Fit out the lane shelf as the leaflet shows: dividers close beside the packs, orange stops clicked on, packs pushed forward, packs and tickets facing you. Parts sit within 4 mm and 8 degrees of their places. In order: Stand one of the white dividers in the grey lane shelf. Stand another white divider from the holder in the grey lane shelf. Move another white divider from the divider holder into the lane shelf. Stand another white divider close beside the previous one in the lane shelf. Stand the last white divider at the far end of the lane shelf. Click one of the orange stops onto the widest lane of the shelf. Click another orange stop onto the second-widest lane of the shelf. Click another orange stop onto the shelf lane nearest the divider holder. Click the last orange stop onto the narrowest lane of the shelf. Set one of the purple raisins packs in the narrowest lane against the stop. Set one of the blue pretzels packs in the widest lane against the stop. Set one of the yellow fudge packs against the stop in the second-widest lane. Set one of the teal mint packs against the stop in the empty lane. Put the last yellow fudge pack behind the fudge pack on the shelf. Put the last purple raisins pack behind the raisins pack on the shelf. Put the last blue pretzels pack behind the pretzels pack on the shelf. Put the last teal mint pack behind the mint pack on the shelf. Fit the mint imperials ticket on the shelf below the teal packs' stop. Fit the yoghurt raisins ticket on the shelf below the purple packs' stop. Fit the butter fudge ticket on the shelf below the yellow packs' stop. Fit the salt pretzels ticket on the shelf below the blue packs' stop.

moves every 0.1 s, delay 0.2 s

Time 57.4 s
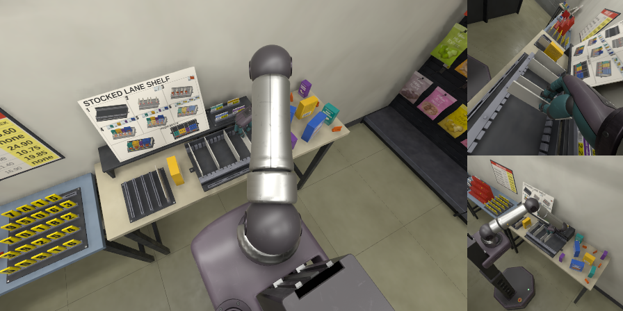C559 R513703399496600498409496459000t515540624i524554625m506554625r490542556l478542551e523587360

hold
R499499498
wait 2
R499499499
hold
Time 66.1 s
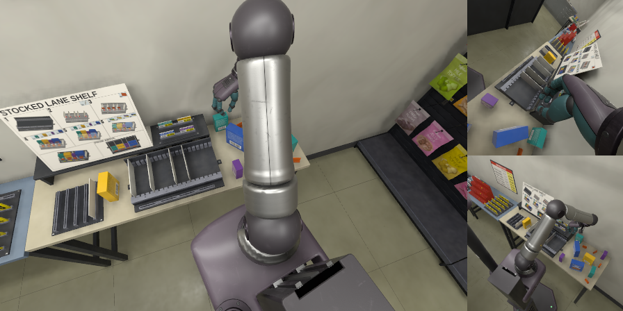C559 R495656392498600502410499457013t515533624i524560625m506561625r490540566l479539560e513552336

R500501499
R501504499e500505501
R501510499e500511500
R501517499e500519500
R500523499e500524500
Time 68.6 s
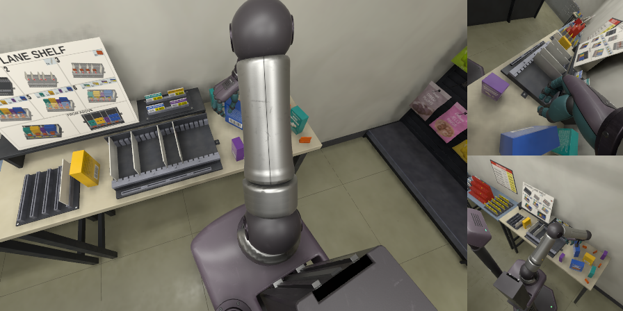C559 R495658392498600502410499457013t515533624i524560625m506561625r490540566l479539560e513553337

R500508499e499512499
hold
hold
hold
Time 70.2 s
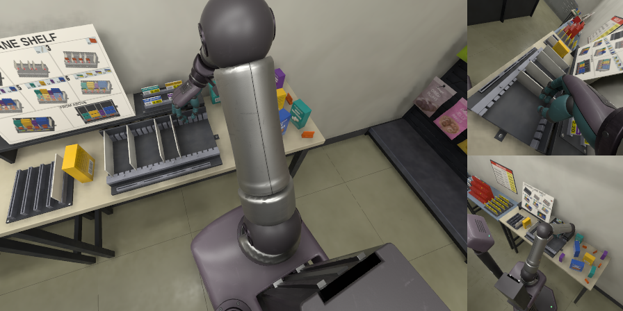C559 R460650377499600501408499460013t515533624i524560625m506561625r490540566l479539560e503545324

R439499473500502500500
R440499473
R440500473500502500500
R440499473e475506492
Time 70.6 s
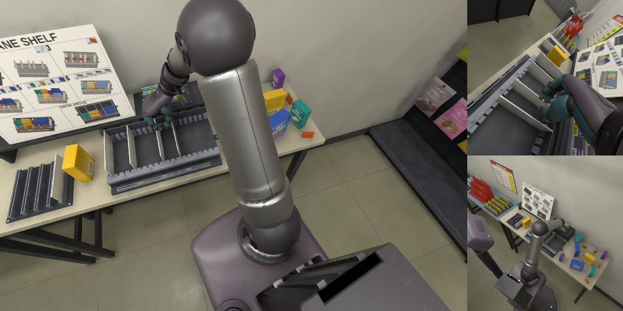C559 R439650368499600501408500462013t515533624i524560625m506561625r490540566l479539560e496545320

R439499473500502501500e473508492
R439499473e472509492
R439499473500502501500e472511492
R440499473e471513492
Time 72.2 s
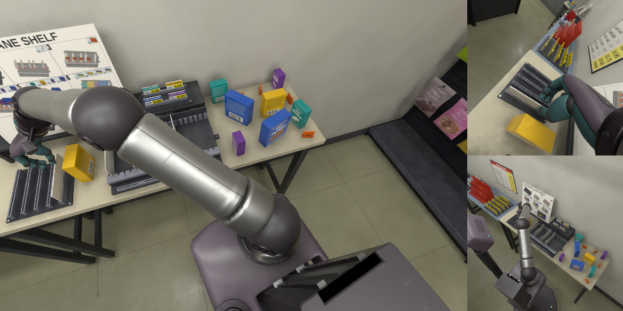C559 R355653333500600500405500468013t515533624i524560625m506561625r490540566l479539560e455569307

R500516499
hold
hold
hold
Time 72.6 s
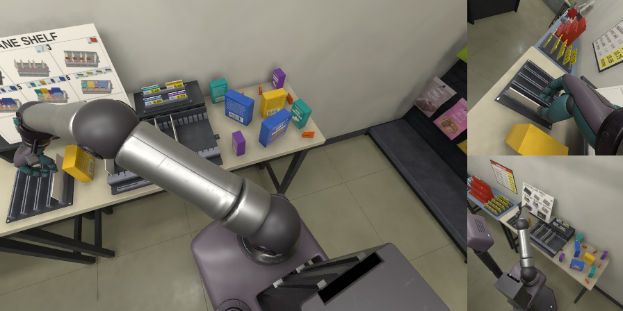C559 R352662331501600500405501469013t515533624i524560625m506561625r490540566l479539560e451576307

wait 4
R502498500
hold
hold
hold
R501507500
R501515500
R501521500
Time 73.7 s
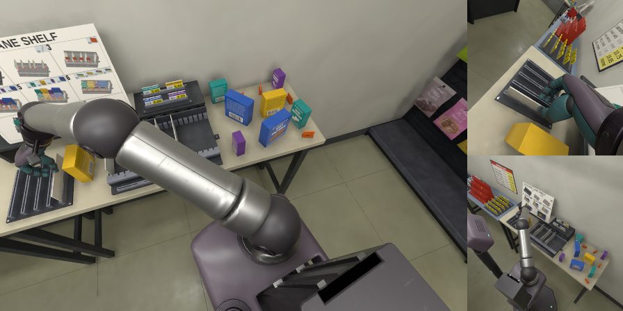C559 R352662332500600500405500469013t515533624i524560625m506561625r490540566l479539560e451576307

R501519500t500505500i500496500m500495500
R502513500
Rt500505500i500495500m500495500
R502502499t500505500i500495500m500495500
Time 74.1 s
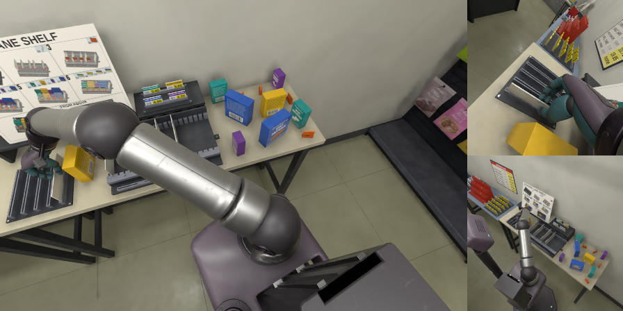C559 R352668332500600500405500469012t515533625i524560625m506560625r490540566l479539560e450579309

Rt500505500i500495500m500495500
Rt500505500i500495500m500498500
Rt500505498i499498499m500498498l500500499
Rt501510496i499497498m500496497r500500497l500500498
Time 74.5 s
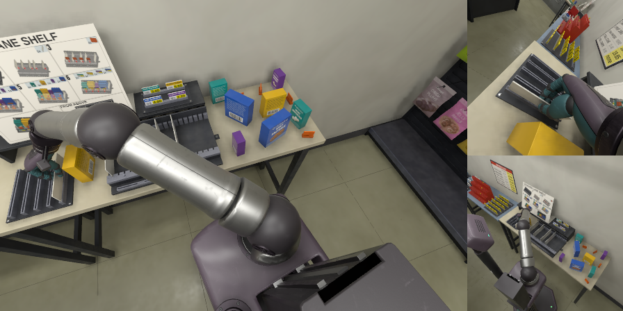C559 R352670332500600500405500469001t515538625i524554626m506554626r490540566l479539560e449580309

Rt501514494i498495497m500494496l501500497
Rr500500497
Ri498493497m499493497r500500497l501501497
Ri499493498r500500497
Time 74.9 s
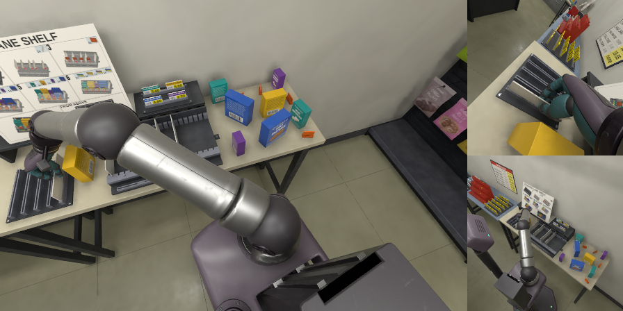C559 R352670332500600500405500469000t515540624i524554625m507554625r490540564l479539558e449580309

R501497500r500500497l500500498
R501490500i499494498r500500497l500500498
R501481500e501493494
R502471500r500501497l500501498e503488492
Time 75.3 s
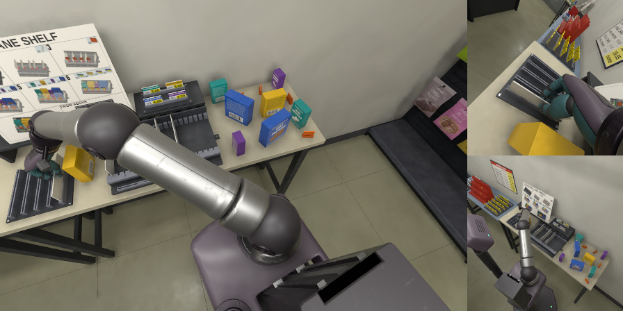C559 R352670332500600500405500469000t515540624i524553625m506553625r491540561l479540555e449580309

R502463499
R503452500
R506444501t502513495m500494497r499501499l500501499
R518443506
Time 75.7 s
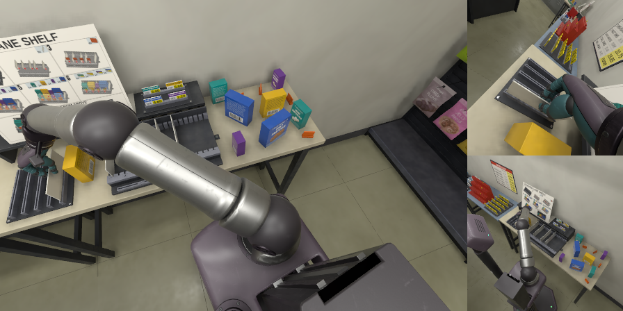C559 R353663332500600500405500469000t515540624i524553625m506553625r491541558l479540553e451576307

R534451512500500501500
R549467518r500501499l500501499
R559483521e536463504
R563494523e536468505
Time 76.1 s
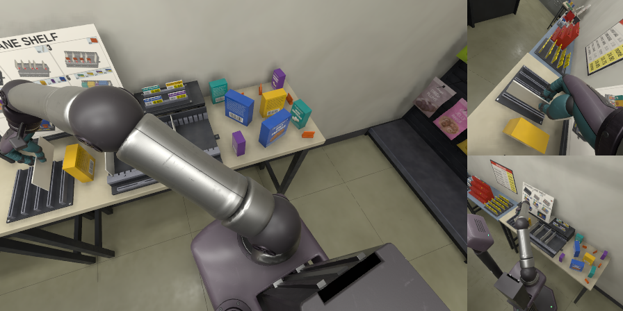C559 R357644334500600500405500469000t515540624i524553625m507553625r490541557l479541552e457566306

R565498523499501500500e536472506
R565498523e536475507
R566498523e536478506
R566498524500500500500e534481505
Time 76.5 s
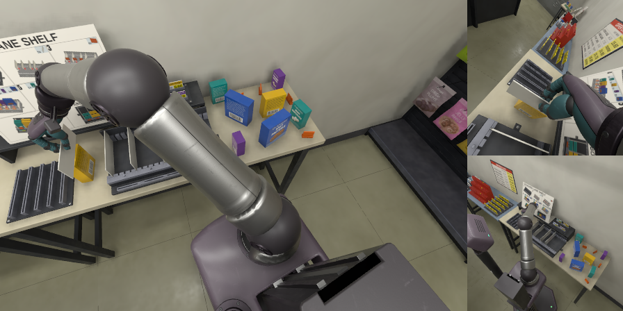C559 R377640342499600500405499469000t515540624i524553625m507553625r490542556l478542551e470553307

R565499524e533483505
R565499523500500501500e531485504
R565499523
R565498523
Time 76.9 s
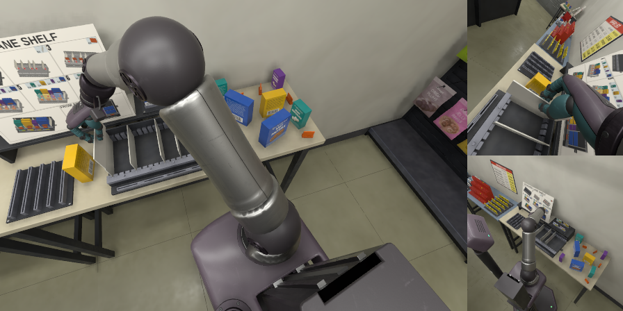C559 R400640350498600500405498470000t515540624i524553625m507553625r490542556l478542551e483545309

R565498524
R565498524499501500500
R565499524
R565499524
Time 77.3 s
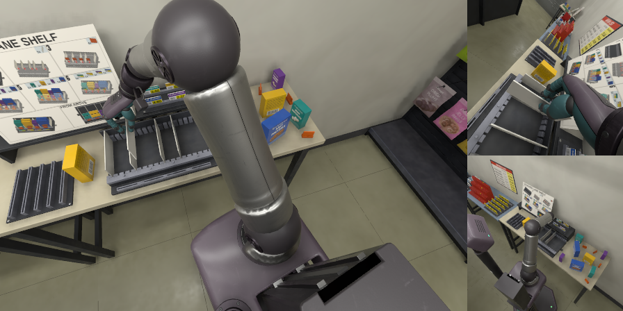C559 R422640358497600500405497470000t515540624i524553625m507553625r490542556l478542551e493541310

R566499523500500500500e517498505
R566498523e515499506
R565499523500500501500
R564500524
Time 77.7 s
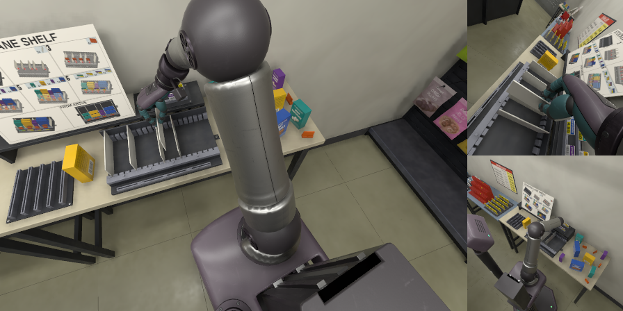C559 R444639366497600499404496471000t515540624i524553625m507553625r490542556l478542551e501539312

R563505523
R554516519
R542528514499500500500
R524532508
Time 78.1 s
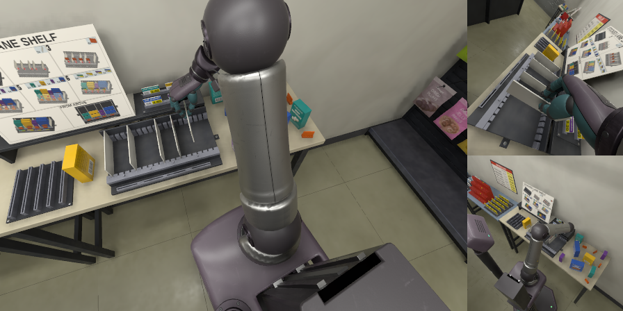C559 R466640375495600499404495471000t515540624i524553625m507553625r490542556l478542551e506540315

R512528504
R504517500
hold
hold
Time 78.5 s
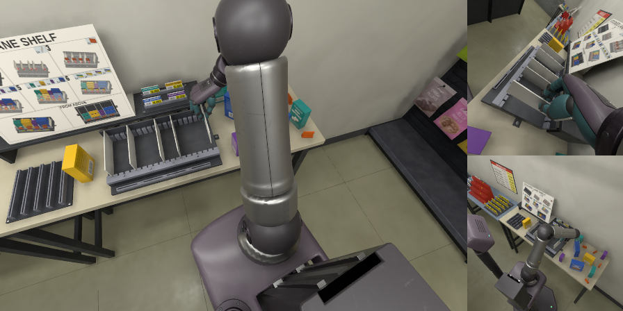C559 R476649378495600498404495471000t515540624i524553625m507553625r490542556l478542551e508544323

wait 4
R500500500
hold
hold
R500499499
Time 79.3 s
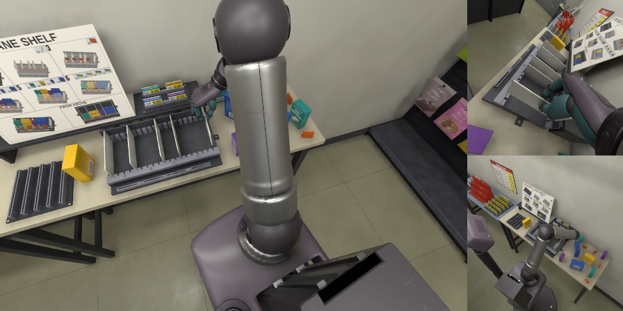C559 R477651379495600498404495471000t515540624i524553625m507553625r490542556l478542551e508544324

hold
hold
R500507500501498501500t502512496i498493497m499494497r500501500
R500514501502497502500e496507510
R500516501502497502500
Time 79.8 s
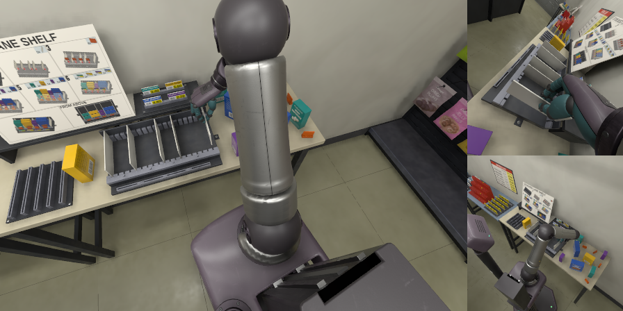C559 R476652379495600498404495471000t515540624i524553625m507553625r490542556l478542551e508544324

R500513501
R500510500
R500510501500501500500
R500510502
